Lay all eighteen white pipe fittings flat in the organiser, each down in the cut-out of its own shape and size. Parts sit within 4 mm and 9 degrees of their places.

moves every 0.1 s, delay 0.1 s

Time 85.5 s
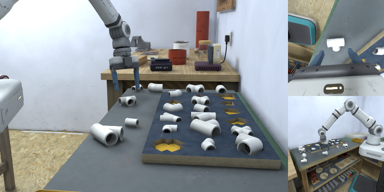C513 R485571555513596476588500547080e434453516

hold
hold
R500511500
R500522500
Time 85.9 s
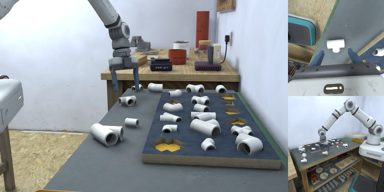C513 R485572555513596477588499547080e434453516

R500523500
R500516500500500500460
R499508499500500500460
R500502500500500500460
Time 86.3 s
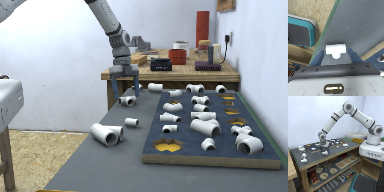C513 R485580555513596477588500547080e436458519

R500500500500500500460
R500500500500500500490
R499500499500500500490
R499497500500500500490
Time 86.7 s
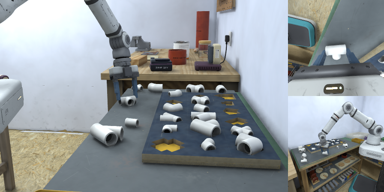C513 R485581555513596477588499547065e436458519

R500485500
R502470499
R508459493
R517458486
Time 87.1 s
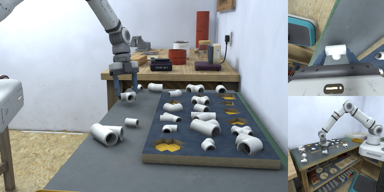C513 R485575555513596477588499547065e435454517

R531473475500499500500
R541489467500498500500
R545498464500498500500
R545500464499498500500
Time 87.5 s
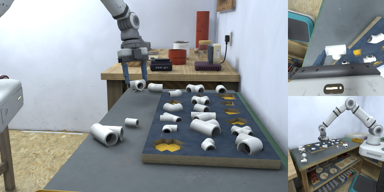C513 R497562545513597478587499549065e438448508

R544500464499497500500
R545500464500497499500
R545500463500497499500
R545500463500497499500
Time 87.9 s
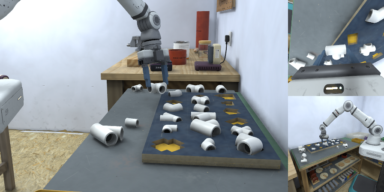C513 R517563529514596478586500552065e448451499

R545499464500497500500
R544500464500497500500
R545500464500497499500
R545500464500497499500
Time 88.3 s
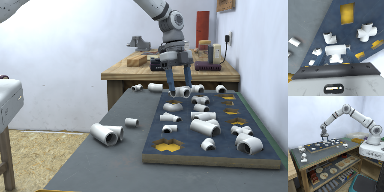C513 R536563513514597478583500556065e458457491

R544500464500497499500
R545500464500497499500
R545499464500497500500
R544501464
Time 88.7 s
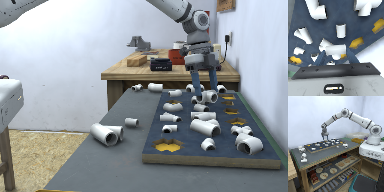C513 R556563497516597479580500559065e468467482

R538509468500499499500
R529516475
R516520487
R506521496
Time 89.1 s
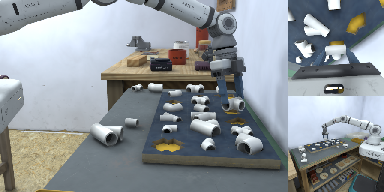C513 R572566483516597479579500561065e476484475

R501513500
hold
R499499500
hold
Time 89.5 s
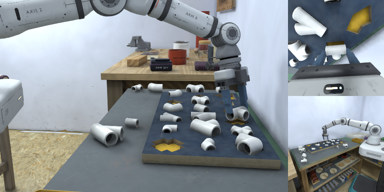C513 R574572482516596479579500561065e478489474

hold
R499501500
R499503500
R500505500
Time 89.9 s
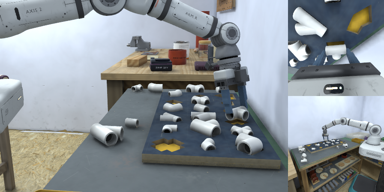C513 R574572482516596479579500561065e478489474

R500506500
R500506500
R499507500
R499508500
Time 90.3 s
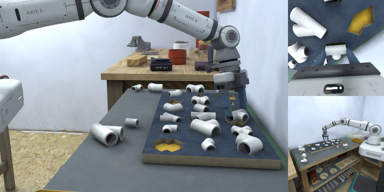C513 R574575482516596479579500561065e478490474

R500507500
hold
R500500500
hold
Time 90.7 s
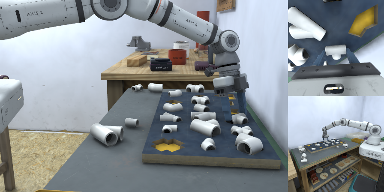C513 R574578482516596479579500561065e478492475

hold
R500500500500500500510
hold
hold
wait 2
